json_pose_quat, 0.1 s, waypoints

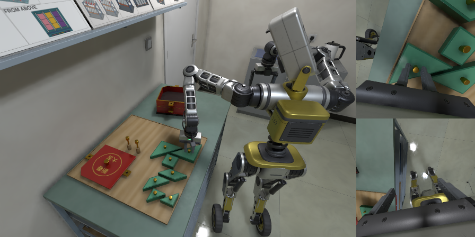R 274 52 1153, 0 0 -100, 0 -100 0, 110. L -30 447 896, 0 0 -100, 10 99 0, 28. Base. Camera -727 479 1664, 78 4 -62, 6 -100 2
{"right": {"position": [0.274, 0.052, 1.153], "rotation": [0.000, -1.000, 0.000, 0.000], "gripper": 0.110}, "left": {"position": [-0.030, 0.447, 0.896], "rotation": [0.000, 0.051, 0.999, 0.000], "gripper": 0.028}, "base": [0.000, 0.000, 0.000]}

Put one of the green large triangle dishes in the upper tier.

{"right": {"position": [0.274, 0.053, 1.153]}, "left": {"position": [-0.030, 0.448, 0.894], "rotation": [0.000, 0.055, 0.998, 0.000], "gripper": 0.000}}
